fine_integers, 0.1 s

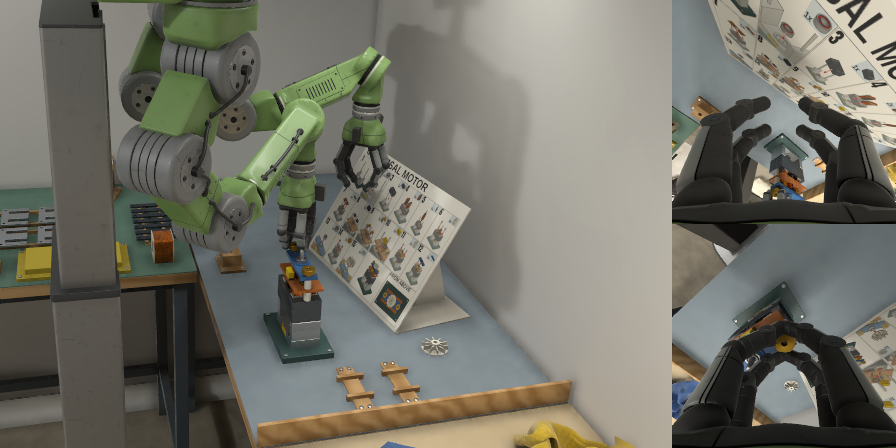R 282 16 989, -1 0 -100, 53 85 0, 0, tips 19 -3 146, 18 4 146, -18 5 145, -18 -2 146. L 475 200 1040, 0 0 -100, 73 -68 0, 30, tips 19 23 147, 18 -23 147, -18 -23 147, -18 23 147. Base. Camera -103 -1388 1703, 29 86 -42, 96 -29 7
28240,1555,98926,-8558,-30117,24,0,1911,-320,14598,1842,415,14622,-1842,460,14537,-1842,-196,14557,47475,20047,104001,28807,12487,-17,3015,1873,2317,14683,1842,-2297,14662,-1842,-2291,14654,-1842,2308,14660,0,0,0

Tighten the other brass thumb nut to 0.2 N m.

28273,1551,98998,-15941,-26940,-6,0,1811,780,13998,1842,-1185,13722,-1842,-1040,13737,-1842,1304,13757,47480,20042,103998,28809,12488,-10,2981,1869,2316,14688,1842,-2265,14653,-1842,-2326,14645,-1842,2318,14654,-4,1,1
